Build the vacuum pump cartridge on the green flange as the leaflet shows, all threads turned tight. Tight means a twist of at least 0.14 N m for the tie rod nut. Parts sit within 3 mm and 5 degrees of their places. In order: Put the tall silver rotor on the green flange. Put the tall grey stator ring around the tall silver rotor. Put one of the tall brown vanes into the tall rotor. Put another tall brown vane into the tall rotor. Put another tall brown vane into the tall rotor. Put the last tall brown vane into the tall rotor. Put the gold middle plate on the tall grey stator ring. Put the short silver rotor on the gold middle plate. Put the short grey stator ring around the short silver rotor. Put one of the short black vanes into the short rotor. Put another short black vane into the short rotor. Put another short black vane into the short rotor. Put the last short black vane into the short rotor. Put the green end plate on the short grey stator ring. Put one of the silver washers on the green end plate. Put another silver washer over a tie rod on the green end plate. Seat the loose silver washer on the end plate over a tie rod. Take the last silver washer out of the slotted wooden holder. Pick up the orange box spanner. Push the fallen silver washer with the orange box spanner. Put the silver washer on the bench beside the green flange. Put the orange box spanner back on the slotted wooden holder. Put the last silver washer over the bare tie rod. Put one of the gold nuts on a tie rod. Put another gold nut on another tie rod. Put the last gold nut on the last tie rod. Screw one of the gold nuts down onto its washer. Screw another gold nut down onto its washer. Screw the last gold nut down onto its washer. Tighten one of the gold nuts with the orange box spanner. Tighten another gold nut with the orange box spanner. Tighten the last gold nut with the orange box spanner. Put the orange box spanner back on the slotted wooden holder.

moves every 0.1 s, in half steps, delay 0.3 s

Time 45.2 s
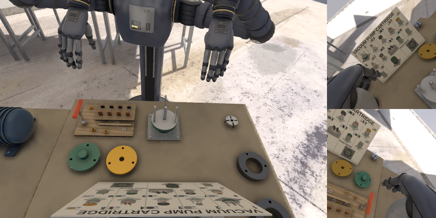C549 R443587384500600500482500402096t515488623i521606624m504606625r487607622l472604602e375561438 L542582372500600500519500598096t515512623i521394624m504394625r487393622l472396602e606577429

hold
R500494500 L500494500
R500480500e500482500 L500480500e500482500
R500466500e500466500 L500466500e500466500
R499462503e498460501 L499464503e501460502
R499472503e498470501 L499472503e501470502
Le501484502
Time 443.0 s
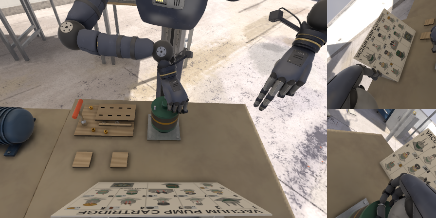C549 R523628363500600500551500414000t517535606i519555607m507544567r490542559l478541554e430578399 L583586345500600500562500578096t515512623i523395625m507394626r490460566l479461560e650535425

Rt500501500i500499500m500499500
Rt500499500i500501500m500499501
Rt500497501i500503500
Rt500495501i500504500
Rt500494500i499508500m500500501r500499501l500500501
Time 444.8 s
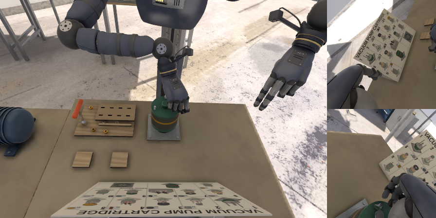C549 R523624364500600500551500414014t517526606i517567607m506543574r490541565l479540559e430576398 L583586345500600500562500578096t515512623i523395625m507394626r490460566l479461560e650535425

R453476503500472500500
R430494507500468500500
R409514509500466500500
R399528511500464500500
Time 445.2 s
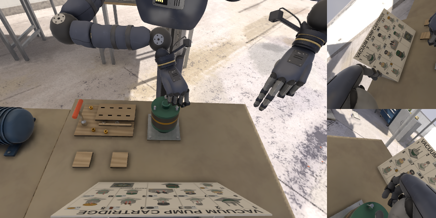C549 R520616364500600500560500420014t517526606i517568608m506544574r490540566l478539559e422569398 L583586345500600500562500578096t515512623i523395625m507394626r490460566l479461560e650535425

R394532511502464499500
R393534510502464499500e425462561
R394536507500464500500e439464556
R397542509500462500500e452482554
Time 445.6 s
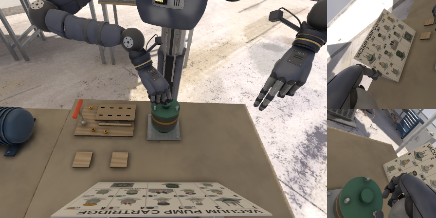C549 R499620366500600500579500439015t517526606i517568608m506544574r490540566l478539559e403564411 L583586346500600500562500578096t515512623i523395625m507394626r490460566l479461560e650535425

R405554509500458500500
R416568508500458500500
R434578506500460500500
R455580504500462500500
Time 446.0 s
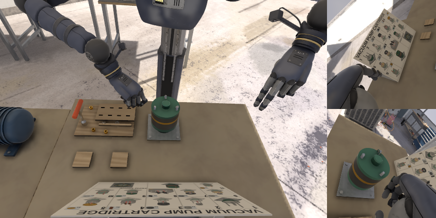C549 R476629368500600500593500463015t517526606i517568608m506544574r490540566l478539559e392560422 L583586346500600500562500578096t515512623i523395625m507394626r490460566l479461560e650535425

R475572502501468502500
R489560502499476503500
R497546502498484501500
R498530501500490500500
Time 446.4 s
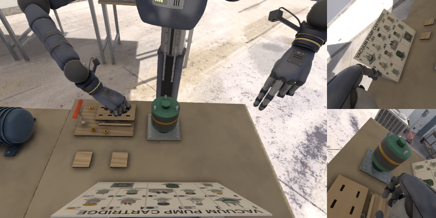C549 R463647369500600501600500493015t517526606i517568608m506544574r490540566l478539559e394568424 L583586346500600500562500578096t515512623i523395625m507394626r490460566l479461560e650535425

R497514499500494500500
hold
hold
R503498501
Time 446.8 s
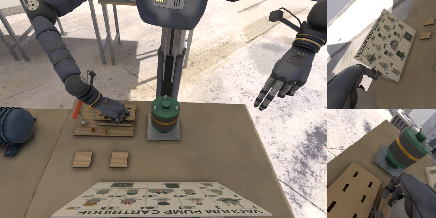C549 R462654369500600500600500502015t517526606i517568608m506544574r490540566l478539559e397573423 L583586346500600500562500578096t515512623i523395625m507394626r490460566l479461560e650535425

hold
hold
hold
R496514501
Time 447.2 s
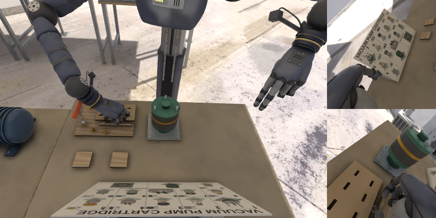C549 R462654369500600500600500502015t517526606i517568608m506544574r490540566l478539559e397573423 L583586346500600500562500578096t515512623i523395625m507394626r490460566l479461560e650535425

R493528500500502500500e506508498
R496530501
R497524499
R500518500
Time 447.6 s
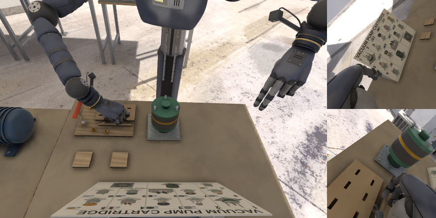C549 R462658369500600500600500501015t517526606i517568608m506544574r490540566l478539559e398574423 L583586346500600500562500578096t515512623i523395625m507394626r490460566l479461560e650535425

R500512500
R500506500
hold
hold
